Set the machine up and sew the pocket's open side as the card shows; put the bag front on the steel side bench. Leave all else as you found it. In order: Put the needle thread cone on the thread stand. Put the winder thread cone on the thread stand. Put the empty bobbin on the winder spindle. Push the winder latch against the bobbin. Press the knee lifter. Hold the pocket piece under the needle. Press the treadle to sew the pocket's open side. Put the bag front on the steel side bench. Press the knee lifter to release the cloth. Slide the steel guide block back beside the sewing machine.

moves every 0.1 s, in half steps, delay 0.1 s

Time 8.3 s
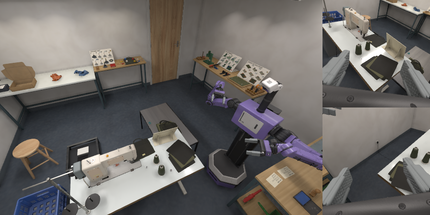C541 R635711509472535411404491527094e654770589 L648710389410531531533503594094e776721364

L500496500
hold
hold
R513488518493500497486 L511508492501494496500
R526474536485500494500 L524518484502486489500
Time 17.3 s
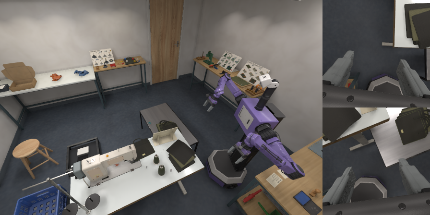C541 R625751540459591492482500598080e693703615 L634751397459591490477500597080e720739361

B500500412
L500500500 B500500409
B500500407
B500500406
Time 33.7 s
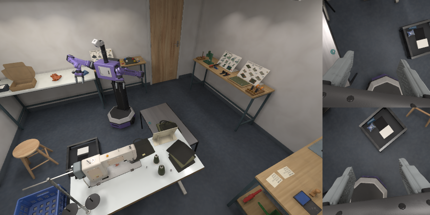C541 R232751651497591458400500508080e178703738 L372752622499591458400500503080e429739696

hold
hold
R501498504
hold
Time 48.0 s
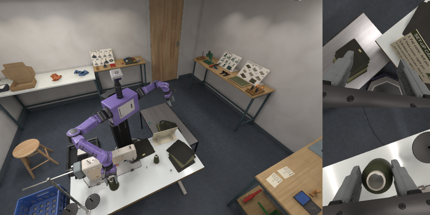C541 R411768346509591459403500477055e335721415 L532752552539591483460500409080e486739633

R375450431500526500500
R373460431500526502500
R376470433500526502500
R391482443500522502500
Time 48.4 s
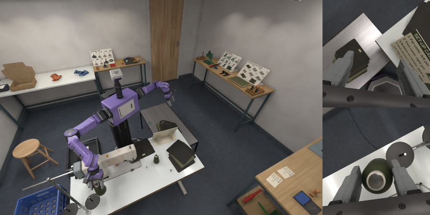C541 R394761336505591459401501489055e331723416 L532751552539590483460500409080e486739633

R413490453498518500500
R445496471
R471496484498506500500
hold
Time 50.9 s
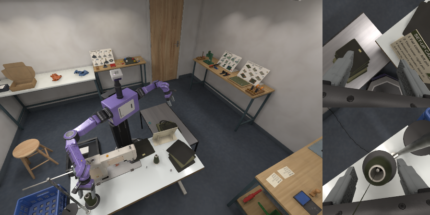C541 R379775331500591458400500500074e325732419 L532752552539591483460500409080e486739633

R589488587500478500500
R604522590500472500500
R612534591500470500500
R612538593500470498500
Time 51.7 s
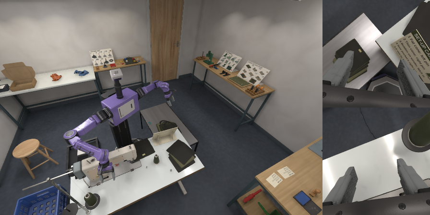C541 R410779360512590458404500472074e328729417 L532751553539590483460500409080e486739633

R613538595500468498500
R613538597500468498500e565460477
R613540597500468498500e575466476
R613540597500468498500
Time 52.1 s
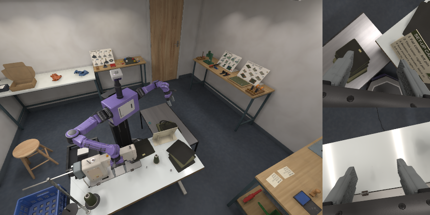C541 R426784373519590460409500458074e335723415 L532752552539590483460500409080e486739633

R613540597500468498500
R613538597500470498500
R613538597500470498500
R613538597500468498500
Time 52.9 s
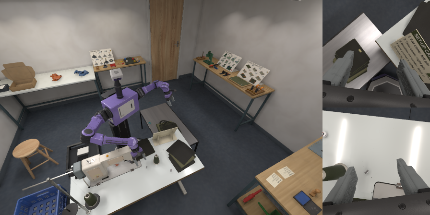C541 R465797405532589468430500428074e373716411 L532752553539590483460500409080e486739633

R611538597500470498500
R609536596500470498500
R600534589500472498500
R580528570500478498500
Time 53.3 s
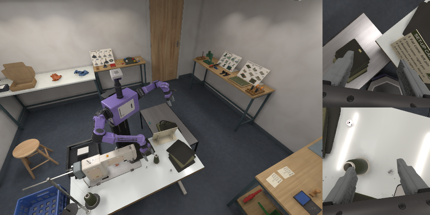C541 R480802419537589473441500419074e387718413 L532752553539590483460500409080e486739633

R555520550500486498500
R531510527500492498500
hold
hold
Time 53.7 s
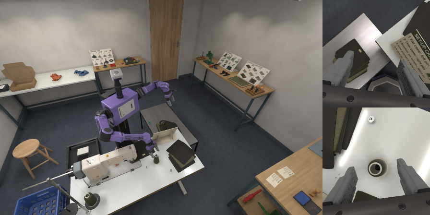C541 R491806429540588476450499414074e398721418 L532752553539591483460500409080e486739633

hold
hold
R504520499
R508538497
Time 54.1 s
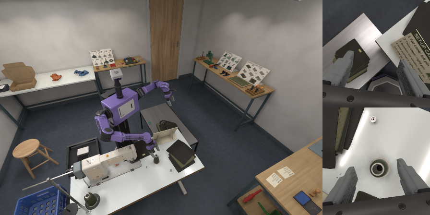C541 R492806429540588476450500413074e398721418 L532752553539591483460500409080e486739633

R511560494
R513566492
R513566492
R511556494
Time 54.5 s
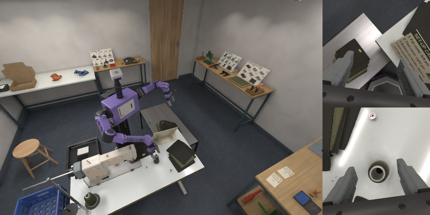C541 R494816428540588476450499413074e401727419 L532752552539591483460500409080e486739633

R505536495
hold
hold
R500500500500500500460
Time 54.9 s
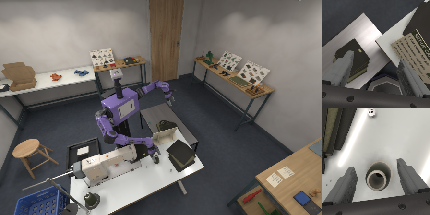C541 R495821427540588476450500413074e403730419 L532752553539591483460500409080e486739633

R500500500500500500460
R500500500500500500460
R500500500500500500490
R500500500500500500490
R500500500500500500490
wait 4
R500474500
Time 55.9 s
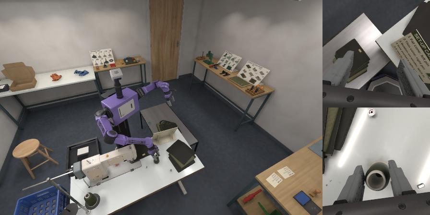C541 R495821427540588476450500413045e403730419 L532752553539590483460500409080e486739633

R497446496
R482418477
R460412454500504500500
R434424428500506500500
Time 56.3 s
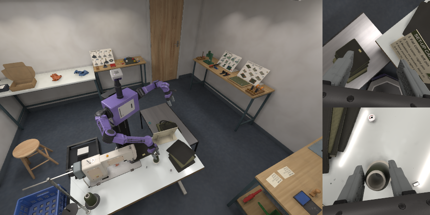C541 R493813425540588476450499413045e401726418 L532752553539591483460500409080e486739633

R417444412500508500500
R402458407500508500500
R392464410500508500500
R384464422500508500500
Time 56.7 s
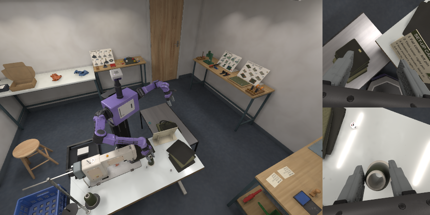C541 R480803412540588474447500415045e386720413 L532752552539591483460500409080e486739633

R377464431500508502500
R374464437500508502500
R372466438500508502500
R371466440500508500500
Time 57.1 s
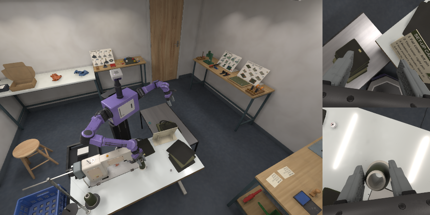C541 R458796399538588473443500418045e359718410 L532752553539591483460500409080e486739633

R371466440500508500500
R371466442500508500500
R371466442500508502500
R373466444500508502500
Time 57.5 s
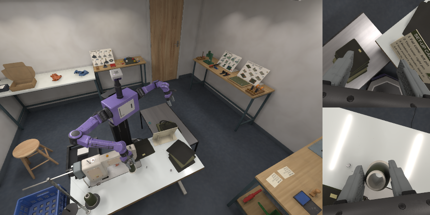C541 R440791390538588471440500420045e340723412 L532752552539591483460500409080e486739633

R373466444500508502500
R373468444500508502500
R371468442500508500500
R371468442500508500500
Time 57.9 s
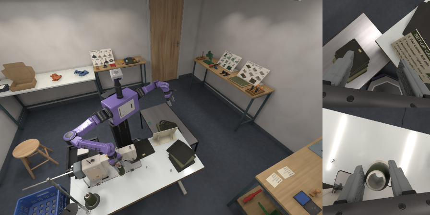C541 R419786381536588470437500423045e321738421 L532752552539591483460500409080e486739633

R371466440500508500500
R371466440500508502500
R371466440500510502500
R371466440500510502500
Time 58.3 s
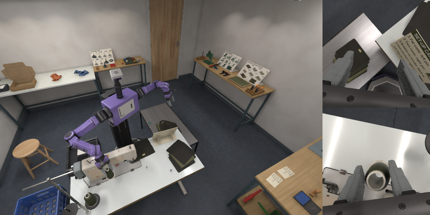C541 R396779370535588468433500426045e310753434 L532752552539591483460500409080e486739633

R369466440500510502500
R369466440500508502500
R369466440500508502500
R371464440500508500500
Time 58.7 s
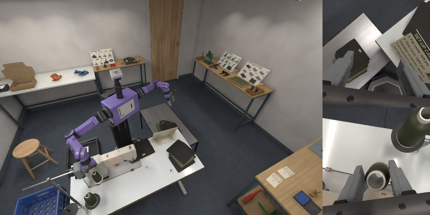C541 R375774361534588467430500429045e307755439 L532752552539591483460500409080e486739633

R371464442500508500500
R371464442500508500500
R371464440500508502500
R381464428500510502500
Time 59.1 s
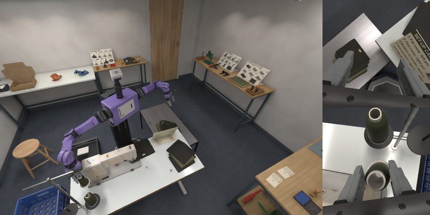C541 R355768351533588466427500432045e306753440 L532752552539590483460500409080e486739633

R399462413500510502500
R438462393498510502500
R474462377498508502500
R504470366498508500500
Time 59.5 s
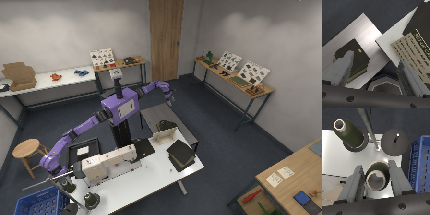C541 R342763338531588465424501435045e308748435 L532751553539590483460500409080e486739633

R518476363498508500500
R519482381498508500500
R513486407496508503500
R507490442
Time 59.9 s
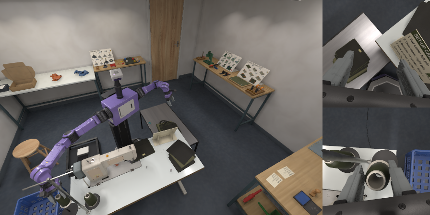C541 R345760317530589465422502437045e323732420 L532752552539590483460500409080e486739633

hold
hold
hold
hold
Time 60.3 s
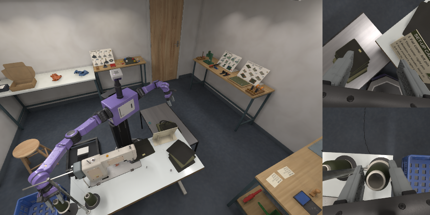C541 R346759312529588463421500439045e333726415 L532752552539590483460500409080e486739633

hold
R500520500
R500544498
R498574498
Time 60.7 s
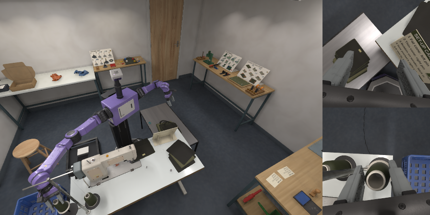C541 R346762312528588463421500439045e332727415 L532752553539591483460500409080e486739633

R498588498
R498592500
R500584500
R500568502
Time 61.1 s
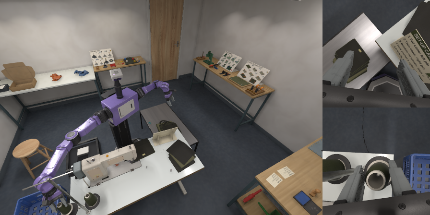C541 R345776311528588463421500439045e330731416 L532751552539591483460500409080e486739633

R500550502500500500529
R498530502
hold
hold
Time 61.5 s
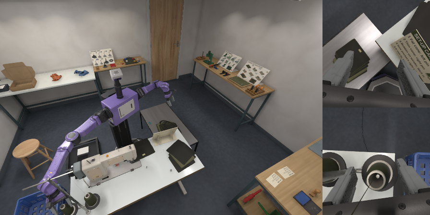C541 R345783312528588463421500439074e329733416 L532752552539590483460500409080e486739633

hold
hold
R495476507
R490450516
R483420535
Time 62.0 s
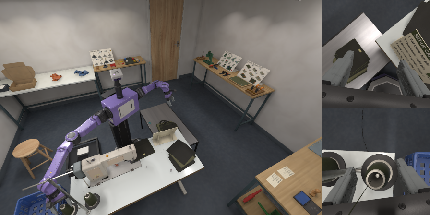C541 R345782312528588463421500439074e329733416 L532752552539591483460500409080e486739633

R479408556500502500500
R477420585500506500500
R480442611500510500500e409564578
R490462627500514500500e411566589
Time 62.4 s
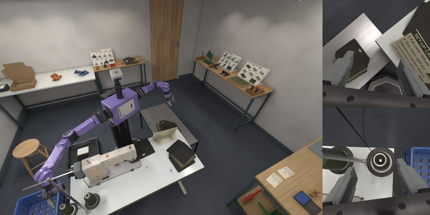C541 R342767324528588462419500441074e316739426 L532752553539591483460500409080e486739633

R507470631502516500500
R538474619502516500500
R572476604502516500500
R602478579502514500500
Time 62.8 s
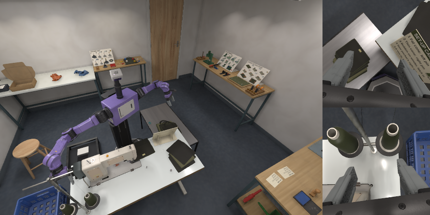C541 R344763342525588459415499448074e306746437 L532751553539590483460500409080e486739633

R621480559502514500500
R629482544504512499500
R632482539502512500500
R634480537502512500500
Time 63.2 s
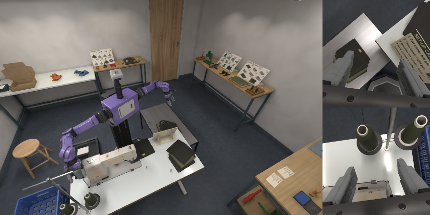C541 R363760351521588458411500455074e306747437 L532752552539590483460500409080e486739633

R634480537500512500500
R634480539502512500500
R632480537500512500500
R630480538500512500500
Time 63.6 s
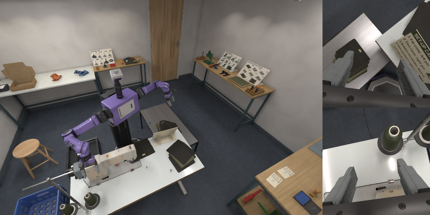C541 R387756358517588457407499462074e314739427 L532752553539590483460500409080e486739633

R623480535500512500500
R602484530500510498500
R577488522500508498500
R545494513
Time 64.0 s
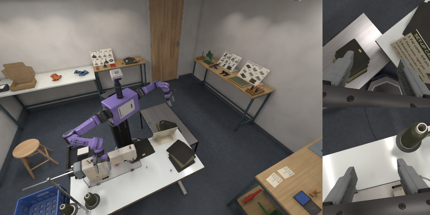C541 R405753363514588455405499468074e324732419 L532752553539591483460500409080e486739633

hold
hold
hold
hold
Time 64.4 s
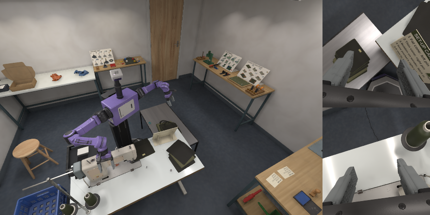C541 R407753364514588455405500469074e326731418 L532751552539590483460500409080e486739633

hold
B500500504
B500500515
B500500532
R504498501 L501500504 B500500549
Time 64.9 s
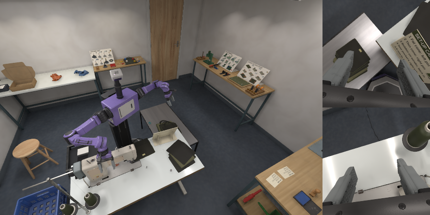C541 R411753364516588456406500467074e330731416 L532751556539590484462500408080e483739637

B500500562
R507498503 B500500571
L501500504 B500500576
R500500502 B500500576
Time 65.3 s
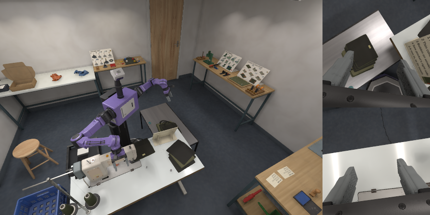C541 R442753371523588459413500451074e354731407 L527752581541591491478500402080e462739652

B500500570
B501500560
B501500547
L499500496 B501500532
